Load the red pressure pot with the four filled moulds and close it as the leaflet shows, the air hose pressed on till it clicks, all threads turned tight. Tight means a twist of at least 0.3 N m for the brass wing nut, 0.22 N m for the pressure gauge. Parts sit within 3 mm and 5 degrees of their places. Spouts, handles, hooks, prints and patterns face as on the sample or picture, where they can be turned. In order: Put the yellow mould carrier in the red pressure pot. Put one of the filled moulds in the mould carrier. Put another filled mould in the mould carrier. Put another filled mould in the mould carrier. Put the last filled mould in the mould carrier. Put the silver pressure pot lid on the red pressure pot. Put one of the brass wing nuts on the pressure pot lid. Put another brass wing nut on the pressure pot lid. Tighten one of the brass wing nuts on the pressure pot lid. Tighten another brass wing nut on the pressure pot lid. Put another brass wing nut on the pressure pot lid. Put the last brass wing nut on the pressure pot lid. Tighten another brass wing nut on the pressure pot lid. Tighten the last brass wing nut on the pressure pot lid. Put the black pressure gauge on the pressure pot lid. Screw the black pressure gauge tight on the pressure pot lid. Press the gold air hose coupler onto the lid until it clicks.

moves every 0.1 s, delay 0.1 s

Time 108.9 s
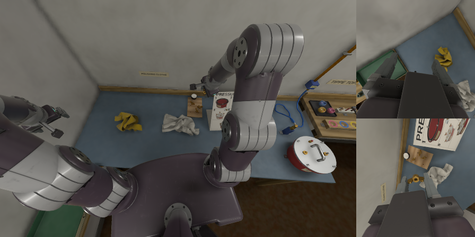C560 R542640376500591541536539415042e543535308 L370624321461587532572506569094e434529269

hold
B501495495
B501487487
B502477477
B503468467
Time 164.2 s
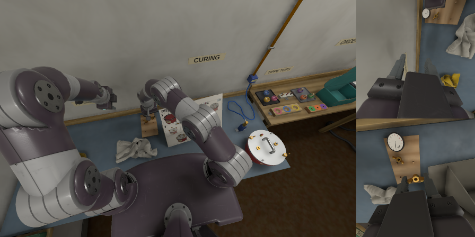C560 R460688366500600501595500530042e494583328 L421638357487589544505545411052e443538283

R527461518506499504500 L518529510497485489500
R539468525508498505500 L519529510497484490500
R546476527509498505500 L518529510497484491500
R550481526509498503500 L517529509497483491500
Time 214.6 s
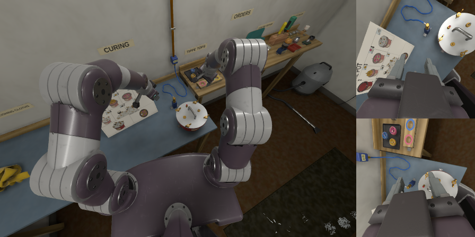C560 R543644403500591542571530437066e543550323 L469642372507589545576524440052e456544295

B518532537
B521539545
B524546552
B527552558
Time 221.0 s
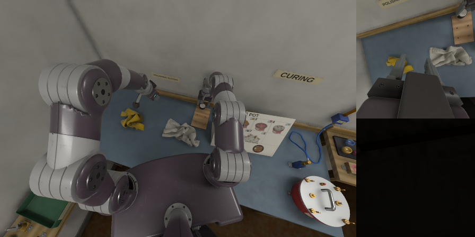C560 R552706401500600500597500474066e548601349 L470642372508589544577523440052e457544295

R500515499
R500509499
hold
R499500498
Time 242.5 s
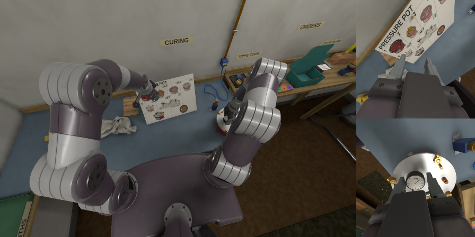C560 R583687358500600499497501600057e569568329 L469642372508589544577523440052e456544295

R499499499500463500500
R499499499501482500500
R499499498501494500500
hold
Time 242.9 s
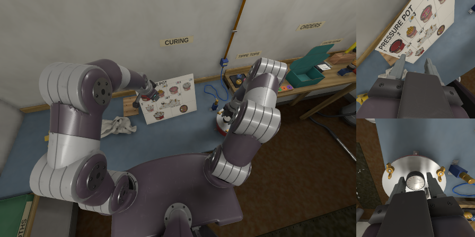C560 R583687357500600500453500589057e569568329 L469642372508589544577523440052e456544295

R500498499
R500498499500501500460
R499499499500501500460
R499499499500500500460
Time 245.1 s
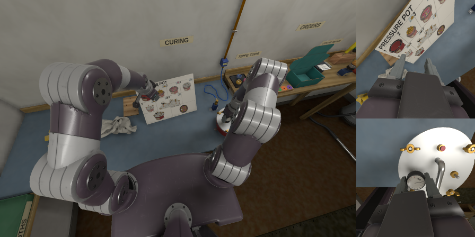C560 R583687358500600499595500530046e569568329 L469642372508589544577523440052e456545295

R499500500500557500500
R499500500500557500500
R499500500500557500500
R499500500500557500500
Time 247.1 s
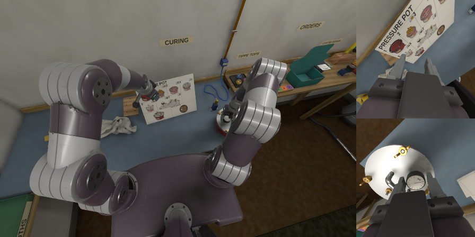C560 R583687357500600500402500519057e569568329 L469642372508589544577523440052e456544295

R500499499500496500500
R500499499500477500500
R499499499500457500500
R499499499500446500500
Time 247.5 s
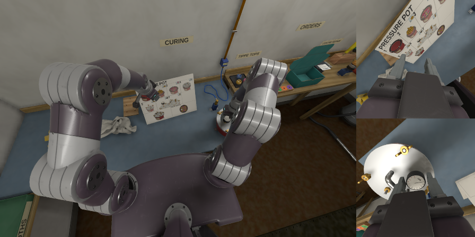C560 R583687358500600499400500507057e570568329 L469642372508589544577523440052e456544295

R499499499500443500500
R499499499500443500500
R499499498500443500500
R500499498500443500500
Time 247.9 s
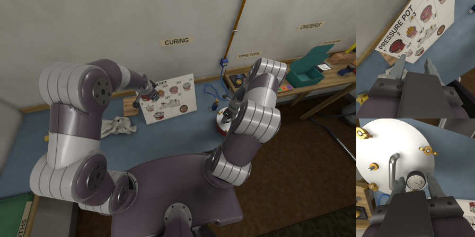C560 R583687358500600499425500433057e569568329 L469642372508589544577523440052e456544295

R500498499500443500500
R499498499500443500500
R499499499500443500500
R499499499500443500500
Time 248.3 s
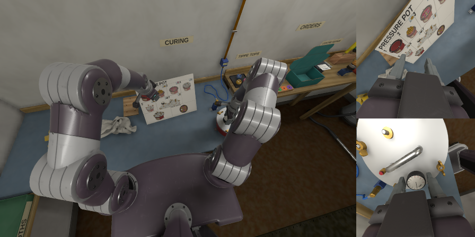C560 R583687357500600499498499400057e569568329 L469642372508589544577523440052e456544295

R500499499500443500500
R500499499500443500500
R499499499500443500500
R499499499500443500500
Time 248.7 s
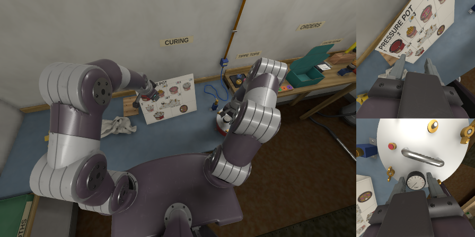C560 R583687357500600500572500431057e570568329 L469642372508589544577523440052e456544295

R499499499500443500500
R499499499500444500500
R499499499500443500500
R499499498500443500500
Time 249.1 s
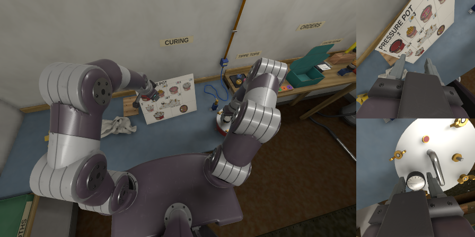C560 R583687358500600500600500506057e570568329 L469642372508589544577523440052e456544295

R500499498500443499500
R500498499500443499500
R499498499500443500500
R499499499500443500500
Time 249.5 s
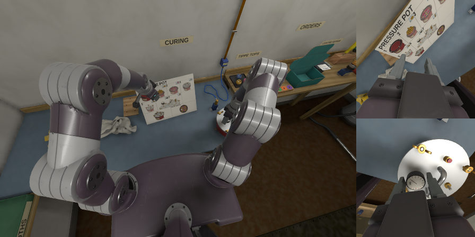C560 R583687357500600500564500577057e569568329 L469642372508589544577523440052e456544295

R499499499500444500500
R499499499500444500500
R499499499500446500500
R499499499500463500500
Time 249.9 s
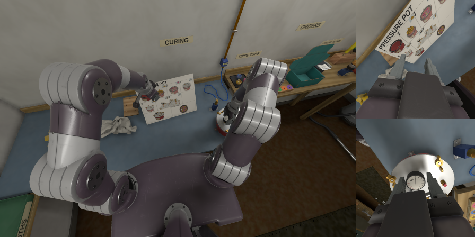C560 R583687357500600499487501599057e569568329 L469642372508589544577523440052e456544295

R500499499500482500500
R500499499500494500500
hold
hold
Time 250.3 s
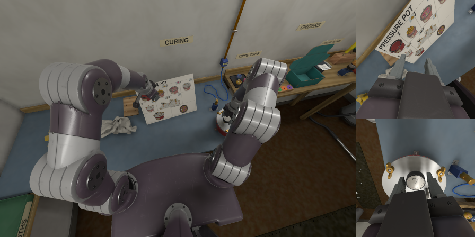C560 R583687358500600499453501588057e570568329 L469642372508589544577523440052e456544295

R499499498501501500460
R499499498501500500460
R499499499500500500490
R499499499500500500490
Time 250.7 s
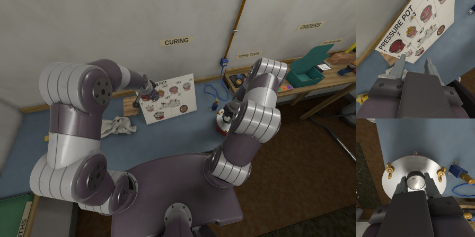C560 R583687357500600499453500588046e570568329 L469642372508589544577523440052e456544295

R499499499500500500490
hold
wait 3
R499499499500522500500
R499500499500544500500
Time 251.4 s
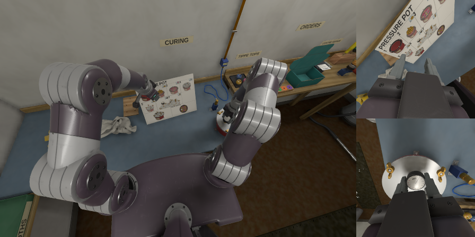C560 R583687357500600499456501590046e570568329 L469642372508589544577523440052e456545295

R499500499500553500500
R499500499500554499500
R499500499500554499500
R499500499500554500500
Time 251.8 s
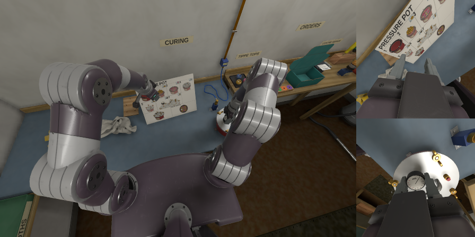C560 R583687358500600499530501595046e570568329 L469642372508589544577523440052e456545295

R499500499500554500500
R499500500500555499500
R499499500500555500500
R499499500500554500500
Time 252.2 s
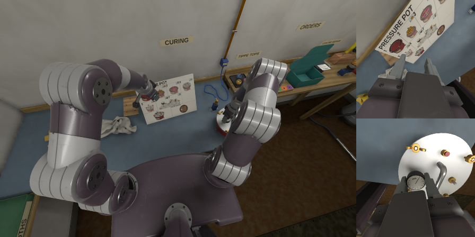C560 R583687358500600500589500546046e570568329 L469642372508589544577523440052e456545295

R499499500500554499500
R499499500500554500500
R499499500500554500500
R499499500500555500500
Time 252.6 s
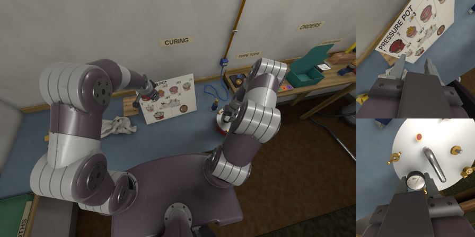C560 R583687358500600500595500470046e570568329 L469642372508589544577523440052e456545295

R499499500500554500500
R500499500500554500500
R500499500500555500500
R500499500500555500500
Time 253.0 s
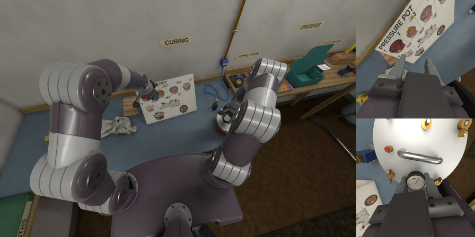C560 R583687358500600500547500412046e570568329 L469642372508589544577523440052e457545295

R500499499500554500500
R500499499500554500500
R500499499500554500500
R500499499500554500500
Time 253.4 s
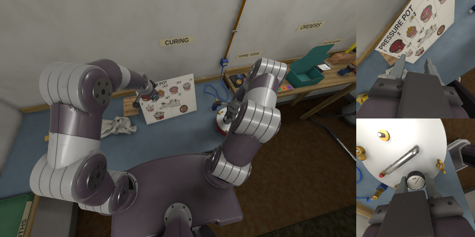C560 R583688357500600500471500404046e570568329 L469642372508589544577523440052e457545295

R500499499500555500500
R500499499500555500500
R499499499500555500500
R499499499500551500500
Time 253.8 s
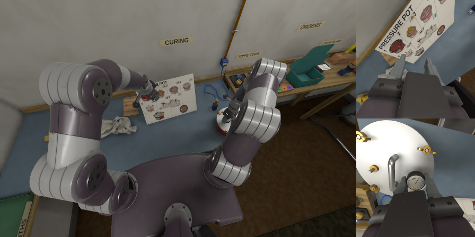C560 R583688357500600500412500453046e570569329 L469642372508589544577523440052e457544295

R499499499500536500500
R499499499500518500500
R499499499500507500500
hold
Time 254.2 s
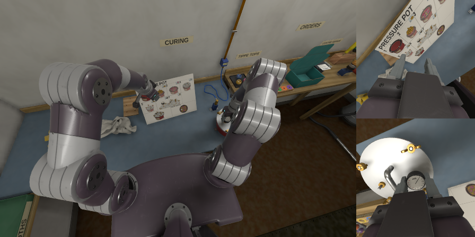C560 R583688358500600499400500491046e569569329 L469642372508589544577523440052e456544295

hold
R499499499500504500514
hold
hold
hold
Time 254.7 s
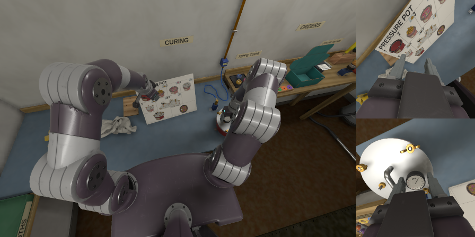C560 R583688358500600499400500494060e569569329 L469642372508589544577523440052e456545295

hold
hold
R500490499
R500481499
R499474499
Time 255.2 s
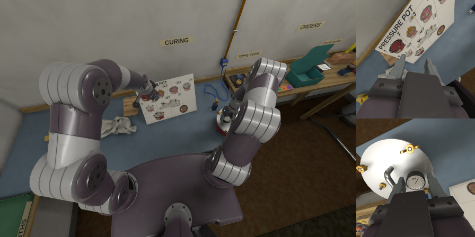C560 R583686357500600499400500495060e569568329 L469642372508589544577523440052e456544295

R499473498
R499478498
R500486499500497500500
R499493499500477500500
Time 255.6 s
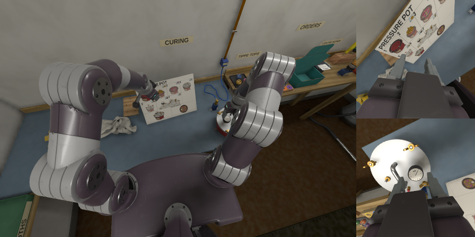C560 R583677357500600500400500495060e567560325 L469642372508589544577523440052e457544295

R499497499500456500500
R499499499500445500500
R499499499500442500500
R499499499500442500500
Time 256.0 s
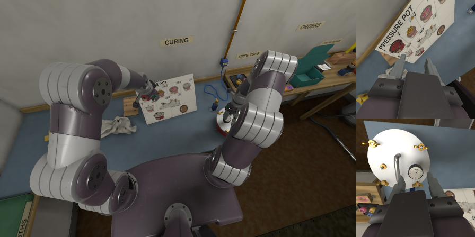C560 R583675357500600500416500446060e567559324 L469642372508589544577523440052e456545295

R500499499500442500500
R500499499500442500500
R499499499500442500500
R499499499500442500500
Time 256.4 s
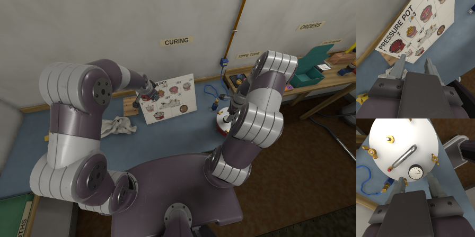C560 R583675357500600500484500401060e567559324 L469642372508589544577523440052e456544295

R499498499500442500500
R499498499500442500500
R499499499500446500500
R498498504500463500500
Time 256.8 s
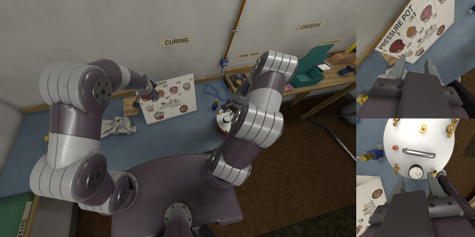C560 R583675358500600500563500422060e567559324 L469642372508589544577523440052e456544295

R497496510500481500500
R494492520500487499500
R492490529500484499485
R490491534500481500500
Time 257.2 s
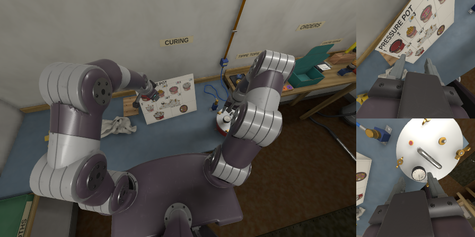C560 R582674362500600500588500452060e566560326 L469642372508589544577523440052e456545295

R489493536500481500500
R490496536501481500500
R490499536501480500500
R490502536501480500500
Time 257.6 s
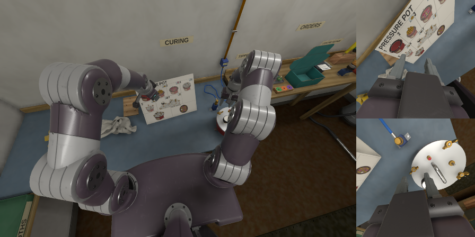C560 R578671377500600499598499478045e563564332 L469642372508589544577523440052e457544295

R491504535501481500500
R492509532501482500500
R493515527501483500500
R495520517501486500500
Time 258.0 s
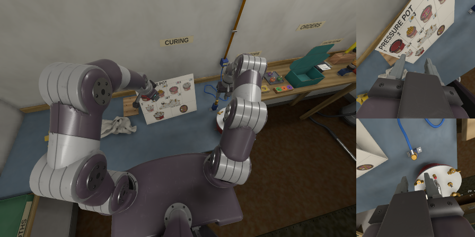C560 R575673392500600499600500506045e561574340 L469642372508589544577523440052e457544295

R497521508501490500500
R499517502501495500500
R500511499501498500500
R500506498
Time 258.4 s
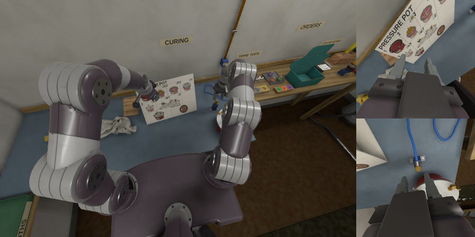C560 R574682398500600500598500521045e560583344 L469642372508589544577523440052e456544294

hold
hold
R499498499
hold
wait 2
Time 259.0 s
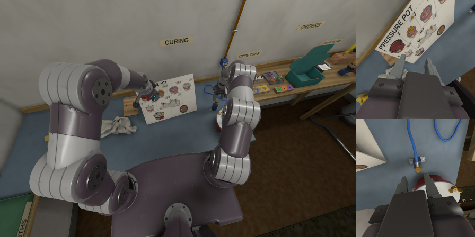C560 R574683398500600500598500522045e561584344 L469642372508589544577523440052e456544295

hold
R502502503
R504506508500501500500
R504513507
R503519504
R501523501
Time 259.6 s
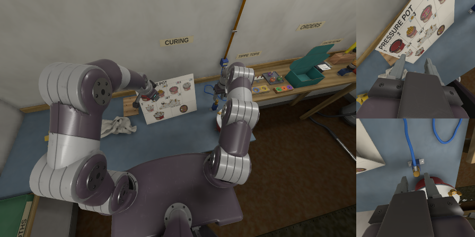C560 R575686400500600500598500521045e562589346 L469642372508589544577523440052e457544295

R499521499
R499515499
R499508499
R499503499
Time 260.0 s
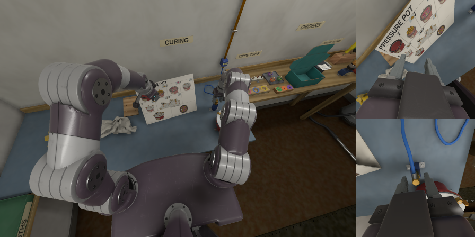C560 R576695401500600500598500521045e562596347 L469642372508589544577523440052e456544294

hold
hold
R500499499500500500460
R500499499500500500460
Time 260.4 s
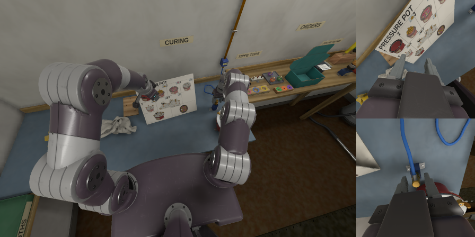C560 R576696401500600500598500521045e562597347 L469642372508589544577523440052e456544295

R499498498500500500464
hold
R499498499
hold
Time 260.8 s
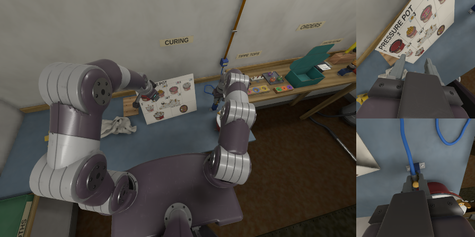C560 R576696401500600500598500521018e562597347 L469642372508589544577523440052e456544294

hold
R499491499
R500481498
R502467496
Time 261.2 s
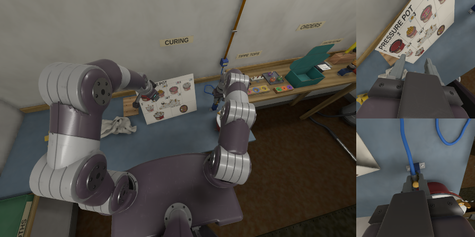C560 R576696401500600500598500521018e562597347 L469642372508589544577523440052e456544294

R506456492
R513453484
R521456476
R527461471
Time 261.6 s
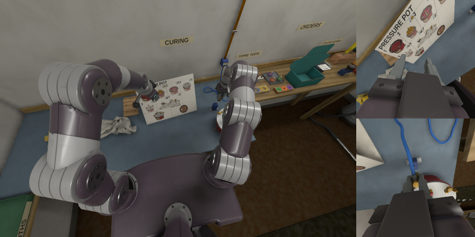C560 R579680398500600501598500521018e563582343 L469642372508589544577523440052e457544294

R530465468
R533470465499499500500
R535477463
R537487461
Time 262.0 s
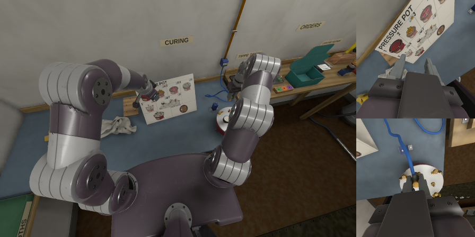C560 R591666385500600501598500522018e569568333 L469642372508589544576523440052e456544295

R537497461
R535507463
R530514468
R520521477
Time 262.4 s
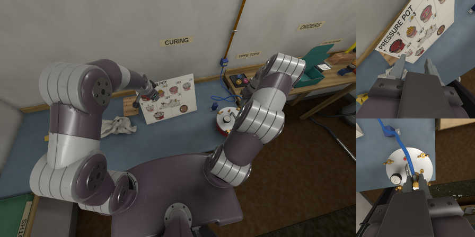C560 R605664370499600500598501522018e577563325 L469642372508589544577523440052e456544295

R510522487
R503518494500500499500
R500511497
R500504499
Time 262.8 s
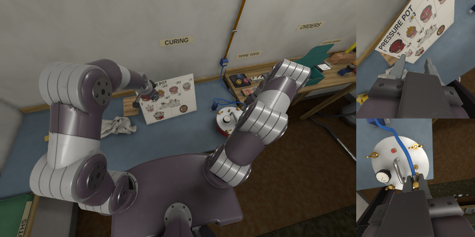C560 R611673364499600500598501522018e582567324 L469642372508589544577523440052e456545295

hold
hold
hold
hold
hold
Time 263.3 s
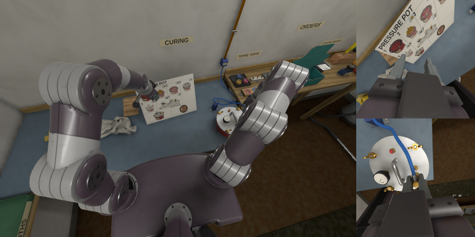C560 R611675364500600500598500522018e582568325 L469642372508589544577523440052e456544295

hold
R498506498
R498514498
R498517499
R499515499
R499512498
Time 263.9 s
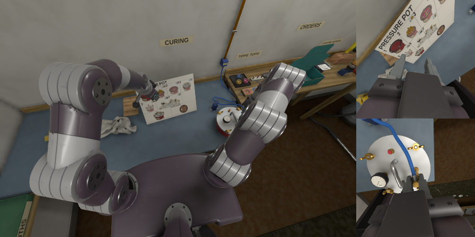C560 R611680364500600500598500522018e583572326 L469642372508589544577523440052e456544295

R499508498
R499504499
hold
hold
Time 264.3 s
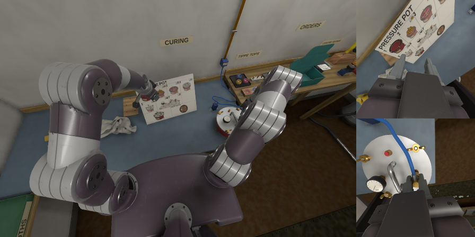C560 R611684364500600500598500522018e584574327 L469642372508589544577523440052e456544295

hold
R499503498
R499505498
R499507498
R498510498
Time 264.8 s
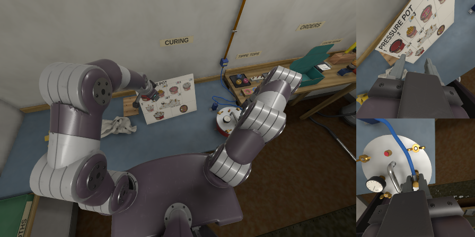C560 R611684364500600500598500522018e584575328 L469642372508589544577523440052e457545295

R499512498
R499510498
R499513498
R499516498
